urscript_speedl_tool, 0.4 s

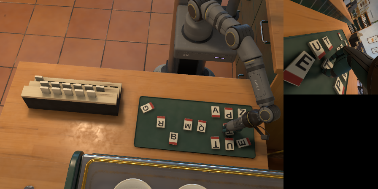R 359 1317 599, -2 98 19, -100 0 -8, 17, tips 13 18 104, 13 59 105, 5 36 60. Base. Camera 1334, -1 86 51, 100 1 0

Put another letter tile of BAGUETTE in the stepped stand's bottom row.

speedl(in_tool([-0.005, 0.003, -0.023, 0.00, 0.00, 0.02]), a=5)
rq_move(247)
set_thumb([0.001, 0.014, -0.005])
set_index([0.002, -0.010, -0.004])
set_middle([0.000, 0.000, -0.010])
set_base([0.000, 0.000, 0.000])
